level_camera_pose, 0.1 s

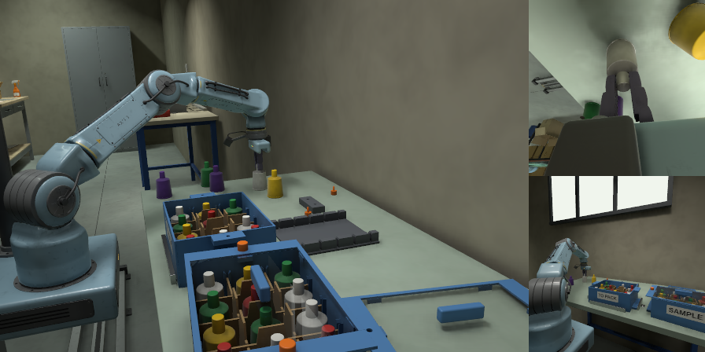R -34 323 1400, 1 100 0, 29 -1 -96, 15. Base. Camera 401, -1 25 97, 100 4 0
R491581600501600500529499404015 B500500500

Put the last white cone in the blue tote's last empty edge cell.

R491579600501600500529499404000
